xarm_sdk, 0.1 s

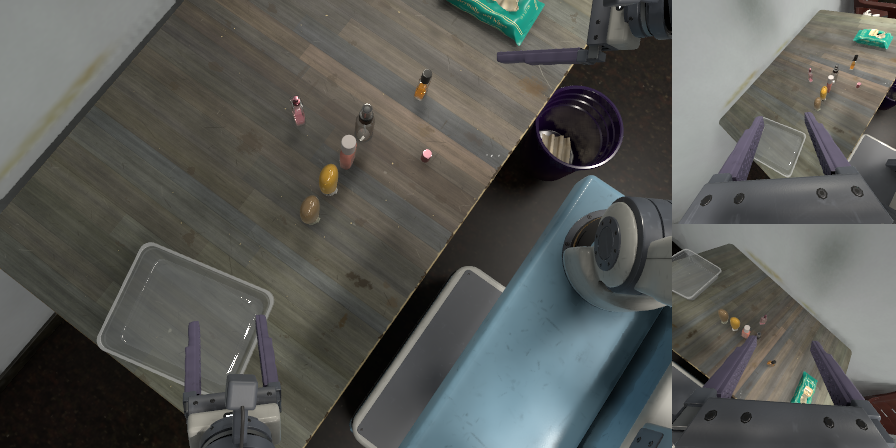R 558 -313 1181, 73 17 -67, 49 -81 32, 80. L 609 168 1153, 57 -46 -68, -73 -67 -17, 60. Camera 511 107 1804, 11 -16 -98, -81 -59 0
right.set_servo_cartesian([558.4, -313.0, 1181.3, 154.1, -42.3, 48.9])
right.set_gripper_position(850)
left.set_servo_cartesian([608.7, 167.5, 1152.8, -166.2, -45.5, -57.5])
left.set_gripper_position(637)

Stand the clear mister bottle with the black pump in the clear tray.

right.set_servo_cartesian([558.3, -313.1, 1181.4, 154.1, -42.3, 48.9])
left.set_servo_cartesian([620.3, 107.4, 1112.2, -167.4, -42.1, -62.1])
